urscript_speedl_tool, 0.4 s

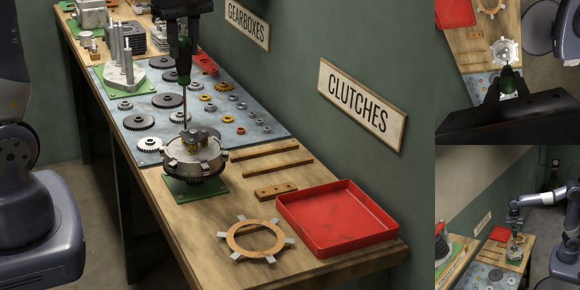R -66 405 1053, 0 100 -1, -84 -1 -54, 31. Base. Camera 715, 0 51 86, 100 0 0

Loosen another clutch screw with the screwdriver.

speedl(in_tool([-0.005, 0.002, 0.008, 0.00, 0.00, 1.67]), a=5)
rq_move(206)
set_base([0.000, 0.000, 0.000])
